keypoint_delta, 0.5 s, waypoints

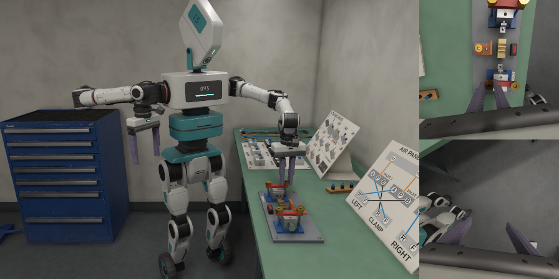R -257 394 1069, 0 100 0, -58 0 -81, 100. L 307 514 1075, 0 100 -1, -99 0 -16, 23. Base. Camera 602, 0 29 96, 100 2 0

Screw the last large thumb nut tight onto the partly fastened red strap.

L500500500485500500515500501 B500500500
